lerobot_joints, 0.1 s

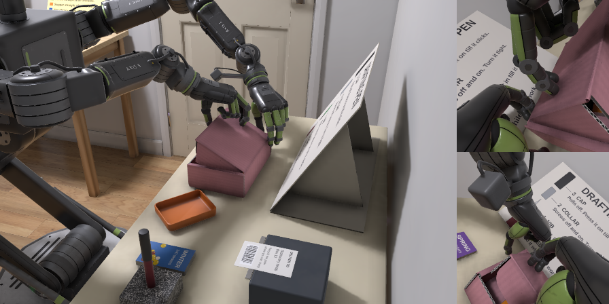R joints 97 21 -96 98 50 -58 67, 554 46 101, 21 10 -97, 88 42 24, 57, tips 17 8 125, 23 81 126, 6 79 125, -10 41 65, -21 39 59. L joints 112 24 -142 73 8 17 107, 642 98 48, 18 -19 -97, -63 73 -26, 48, tips 15 -16 124, 24 -79 125, 6 -78 125, -10 -40 66, -21 -39 60. Torso joints 256. Base. Camera 858 -855 561, -28 82 -49, 95 31 -2
{"right_j1.pos": 96.8, "right_j2.pos": 20.7, "right_j3.pos": -96.0, "right_j4.pos": 98.4, "right_j5.pos": 50.1, "right_j6.pos": -58.0, "right_j7.pos": 66.9, "right_grip.pos": 59, "right_thumb_x.pos": 17.0, "right_thumb_y.pos": 8.0, "right_thumb_z.pos": 125.0, "right_index_x.pos": 23.2, "right_index_y.pos": 80.9, "right_index_z.pos": 125.6, "right_middle_x.pos": 6.2, "right_middle_y.pos": 79.3, "right_middle_z.pos": 125.3, "right_ring_x.pos": -9.9, "right_ring_y.pos": 40.8, "right_ring_z.pos": 65.3, "right_little_x.pos": -21.3, "right_little_y.pos": 38.8, "right_little_z.pos": 59.3, "left_j1.pos": 112.0, "left_j2.pos": 23.6, "left_j3.pos": -142.2, "left_j4.pos": 73.2, "left_j5.pos": 8.3, "left_j6.pos": 17.3, "left_j7.pos": 106.9, "left_grip.pos": 50, "left_thumb_x.pos": 15.1, "left_thumb_y.pos": -15.6, "left_thumb_z.pos": 124.4, "left_index_x.pos": 23.7, "left_index_y.pos": -78.5, "left_index_z.pos": 125.0, "left_middle_x.pos": 6.3, "left_middle_y.pos": -78.1, "left_middle_z.pos": 125.3, "left_ring_x.pos": -9.6, "left_ring_y.pos": -40.4, "left_ring_z.pos": 65.8, "left_little_x.pos": -21.1, "left_little_y.pos": -39.3, "left_little_z.pos": 59.7, "t1.pos": 255.7, "forward.pos": 0.0, "left.pos": 0.0, "turn_left.pos": 0.0}

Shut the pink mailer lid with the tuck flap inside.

{"right_j1.pos": 95.6, "right_j2.pos": 20.7, "right_j3.pos": -96.7, "right_j4.pos": 98.8, "right_j5.pos": 48.8, "right_j6.pos": -57.7, "right_j7.pos": 67.4, "right_grip.pos": 47, "right_thumb_x.pos": 15.0, "right_thumb_y.pos": 11.6, "right_thumb_z.pos": 124.5, "right_index_x.pos": 23.2, "right_index_y.pos": 78.6, "right_index_z.pos": 125.4, "right_middle_x.pos": 6.2, "right_middle_y.pos": 77.3, "right_middle_z.pos": 125.3, "right_ring_x.pos": -9.9, "right_ring_y.pos": 39.8, "right_ring_z.pos": 65.8, "right_little_x.pos": -21.2, "right_little_y.pos": 39.0, "right_little_z.pos": 59.4, "left_j1.pos": 112.0, "left_j2.pos": 23.4, "left_j3.pos": -142.1, "left_j4.pos": 72.9, "left_j5.pos": 8.0, "left_j6.pos": 17.5, "left_j7.pos": 107.3, "left_grip.pos": 50, "left_thumb_x.pos": 15.2, "left_thumb_y.pos": -15.2, "left_thumb_z.pos": 124.4, "left_index_x.pos": 23.6, "left_index_y.pos": -79.3, "left_index_z.pos": 125.0, "left_middle_x.pos": 6.3, "left_middle_y.pos": -78.2, "left_middle_z.pos": 125.2, "left_ring_x.pos": -9.7, "left_ring_y.pos": -40.5, "left_ring_z.pos": 65.7, "left_little_x.pos": -21.5, "left_little_y.pos": -38.7, "left_little_z.pos": 59.3, "t1.pos": 254.5, "forward.pos": 0.1, "left.pos": -0.2, "turn_left.pos": 0.0}
